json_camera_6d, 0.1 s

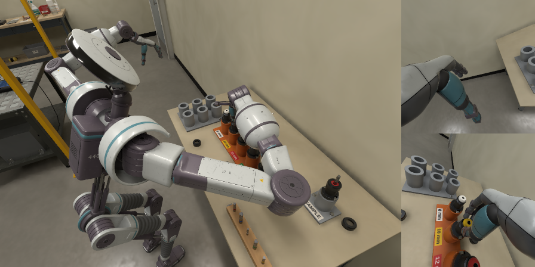R 185 -79 1159, 10 72 68, 15 -69 71, 23, tips 22 33 153, 34 76 154, 8 78 153. L -334 -512 1467, 10 73 68, -74 51 -44, 119, tips 22 14 152, 30 -130 154, 6 -130 154. Camera 916, -10 -73 -68
{"right": {"position": [0.185, -0.079, 1.159], "rotation": [-0.984, -0.031, 0.175, 0.148, -0.688, 0.710], "gripper": 0.023, "thumb": [0.022, 0.033, 0.153], "index": [0.034, 0.076, 0.154], "middle": [0.008, 0.078, 0.153]}, "left": {"position": [-0.334, -0.512, 1.467], "rotation": [0.660, 0.460, -0.594, -0.744, 0.506, -0.436], "gripper": 0.119, "thumb": [0.022, 0.014, 0.152], "index": [0.030, -0.130, 0.154], "middle": [0.006, -0.130, 0.154]}}

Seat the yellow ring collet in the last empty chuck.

{"right": {"position": [0.186, -0.077, 1.160], "rotation": [-0.984, -0.031, 0.175, 0.148, -0.688, 0.711], "gripper": 0.009, "thumb": [0.022, 0.047, 0.150], "index": [0.033, 0.072, 0.153], "middle": [0.008, 0.072, 0.151]}, "left": {"position": [-0.334, -0.512, 1.467], "rotation": [0.660, 0.460, -0.593, -0.744, 0.506, -0.436], "gripper": 0.119, "thumb": [0.022, 0.014, 0.152], "index": [0.030, -0.130, 0.154], "middle": [0.006, -0.130, 0.154]}}
